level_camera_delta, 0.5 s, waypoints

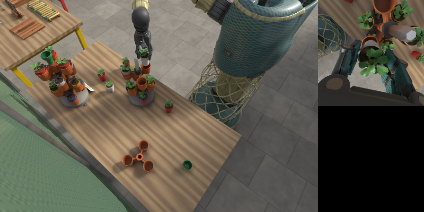R -84 776 798, 1 100 -1, -99 1 16, 52. Base. Camera 1129, 0 86 50, 100 0 0

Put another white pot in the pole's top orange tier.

R502515499500500501499 B500500500
